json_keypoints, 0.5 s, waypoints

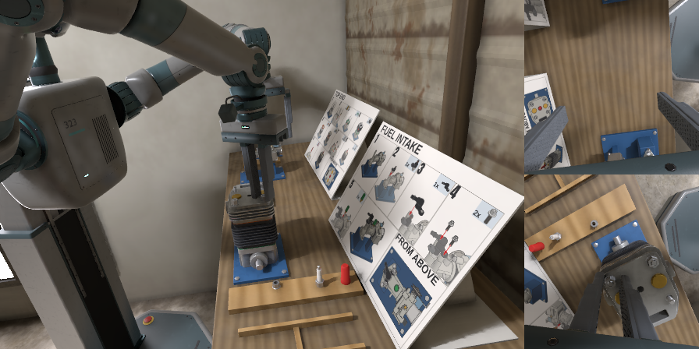R 585 -108 191, 1 0 -100, -93 37 0, 22. L 546 197 223, 0 -1 -100, -97 -25 0, 126. Base. Camera 731 -701 493, -21 89 -39, 98 18 -13
{"right": {"points": [584.4, -108.7, 311.2, 604.7, -116.0, 191.3, 565.5, -100.3, 191.2]}, "left": {"points": [545.9, 198.0, 343.1, 475.6, 179.4, 223.0, 617.0, 215.3, 223.2]}, "base": [0.0, 0.0, 0.000]}

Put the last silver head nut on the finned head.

{"right": {"points": [587.7, -117.6, 334.1, 608.9, -119.8, 214.2, 567.0, -114.5, 214.1]}, "left": {"points": [547.0, 198.8, 342.6, 476.0, 180.0, 222.9, 617.3, 215.9, 222.3]}, "base": [-0.3, 0.0, 0.000]}
